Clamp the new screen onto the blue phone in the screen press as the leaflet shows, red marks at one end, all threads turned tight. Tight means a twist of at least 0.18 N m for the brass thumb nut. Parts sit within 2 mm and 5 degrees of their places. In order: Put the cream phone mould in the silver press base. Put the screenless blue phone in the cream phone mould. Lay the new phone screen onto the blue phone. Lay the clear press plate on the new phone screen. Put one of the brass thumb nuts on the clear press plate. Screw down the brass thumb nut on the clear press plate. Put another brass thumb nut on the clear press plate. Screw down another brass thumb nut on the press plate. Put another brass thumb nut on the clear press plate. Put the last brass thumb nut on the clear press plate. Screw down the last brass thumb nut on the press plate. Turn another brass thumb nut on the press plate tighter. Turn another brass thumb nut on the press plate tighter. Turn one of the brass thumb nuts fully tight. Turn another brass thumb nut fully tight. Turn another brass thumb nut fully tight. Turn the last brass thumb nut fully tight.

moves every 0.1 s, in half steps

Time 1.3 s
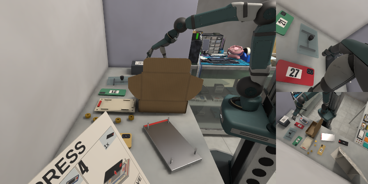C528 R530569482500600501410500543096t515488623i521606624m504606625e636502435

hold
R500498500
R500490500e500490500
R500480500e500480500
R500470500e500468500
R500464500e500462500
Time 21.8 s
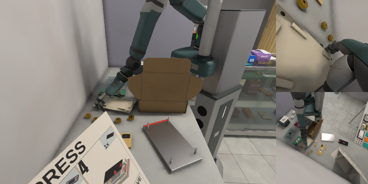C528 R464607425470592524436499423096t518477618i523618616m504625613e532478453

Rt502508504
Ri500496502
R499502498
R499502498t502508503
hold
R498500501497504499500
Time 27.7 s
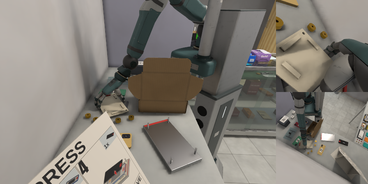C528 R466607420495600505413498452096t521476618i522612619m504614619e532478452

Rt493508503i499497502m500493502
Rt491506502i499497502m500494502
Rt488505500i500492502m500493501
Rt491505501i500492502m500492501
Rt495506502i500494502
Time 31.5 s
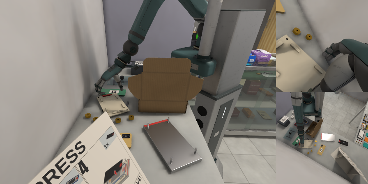C528 R465591426495600505411498455096t516486623i521603622m503602622e539467458

Rt499495497i500511497m502513499
Rt500488493i500515494m501517495
Rt498487493
Rt499492495
R500500500t500497498
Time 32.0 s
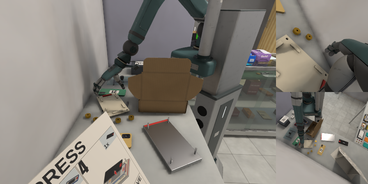C528 R465591426495600505411498455096t514476616i521618617m504619618e539467458

hold
R503516490498500499500
R506536481
R508554475497500497500
R508562475
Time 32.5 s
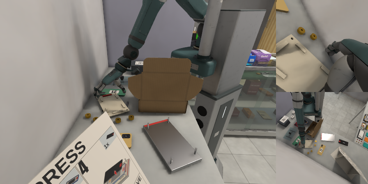C528 R466598423496600504411498455096t515475616i521619616m504620617e536471456

R505556483
R502542492
R501522498500500500500
R502508501
hold
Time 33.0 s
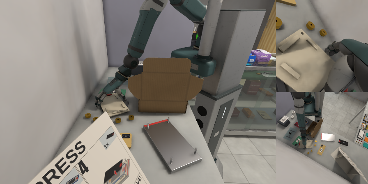C528 R467607421497600503411499455096t515475616i521619616m504620617e532478453

hold
R500500500t501499500i501497502m500497503
Rt502504503i501496503m500494503
Rt503509505i501492503m500492502
Rt503506504i500492503m500492502
Rt501505503i500492503m500492502
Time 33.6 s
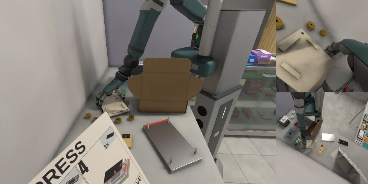C528 R467607421497600503411499455096t518481620i522612620m504612620e532478453

Rt499503501i500492502m500492501
Rt496504501i500492502m500492501
Rt491505501m500492501
Rt488507501m499492501
Rt490508502
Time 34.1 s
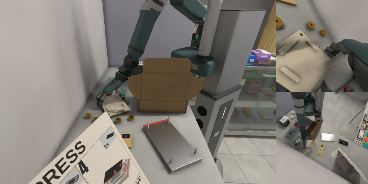C528 R467607421497600503411499455096t513479619i522607621m504607621e532478453

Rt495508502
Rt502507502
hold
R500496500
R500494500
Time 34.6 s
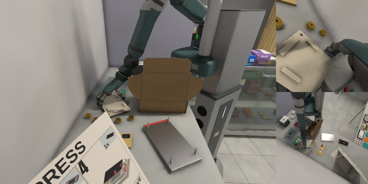C528 R467607421497600503411499455096t511481619i522608621m503608621e532478453

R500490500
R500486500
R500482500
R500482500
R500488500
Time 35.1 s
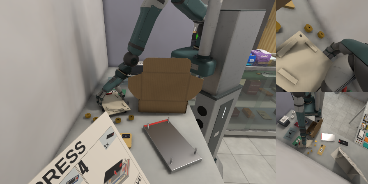C528 R467604421497600503411499455096t511484620i522605622m503603622e534475454

hold
hold
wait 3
Rt505497500i499508499m501512501
Rt505490496i499514495m501518496
Rt502490496m501516496
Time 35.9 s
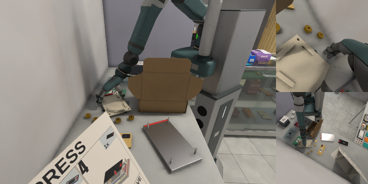C528 R467603421497600503411499455096t514483620i521610621m504610622e534475454

hold
Rt501497498
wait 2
R505500504499500502500
R508500507
R508498507501498503500
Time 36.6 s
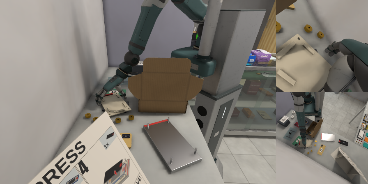C528 R468603421496600503411498455096t516476616i521617617m504618619e534475454

R506498506501498503500
hold
R502502501
R500510500
R500516500
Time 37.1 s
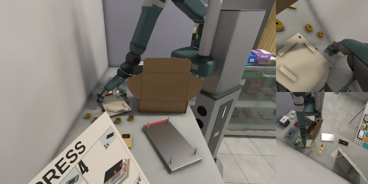C528 R469603422495600503411497454096t516476616i521617617m504618619e534475454

R500518500
R500514500
R500510500
R498506499
R494502498
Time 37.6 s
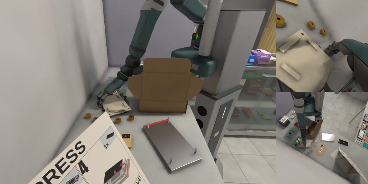C528 R468607422495600503411497454096t516476616i521617617m504618619e532477453

R491500495
R489500494
R487500494
R487500494
R489498494
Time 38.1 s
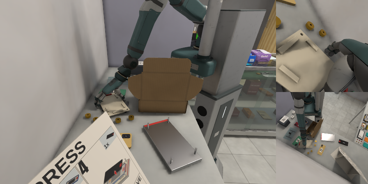C528 R466607421495600503411497454096t516476616i521617617m504618619e532479453

hold
hold
R506500502t499501501
R510500503
hold
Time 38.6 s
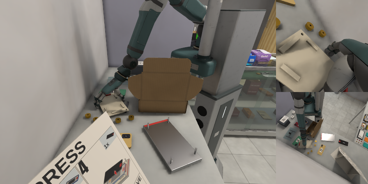C528 R466607421495600503411497454096t515476617i521617617m504618619e532478453

hold
Rt501500500
hold
Rt502500501i501497502m500497502
Rt502506504i501493503m500493502
Rt503510505i501493503m500493502
Rt498506503i500493503m500493502
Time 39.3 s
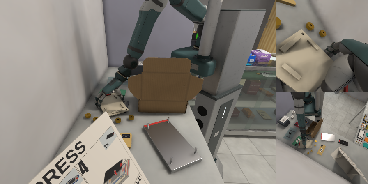C528 R466607421495600503411497454096t517480620i522611620m504612620e532478453

Rt495505501i500493502m500493501
Rm500493501
hold
Rt499506502i500497501m499495501
R501500503t499507503
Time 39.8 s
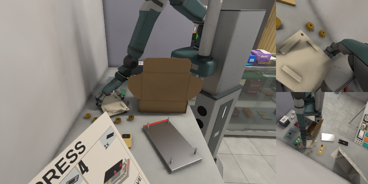C528 R466607421495600503411497454096t513481619i522608621m504609621e532478453

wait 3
R500498500
hold
R500496500
R500494500
R500492500
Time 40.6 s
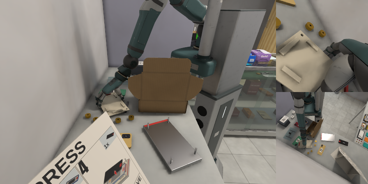C528 R466607421495600503411497454096t513480619i522608621m503609621e532478453

R500492500
hold
hold
hold
R502496501
R502494501
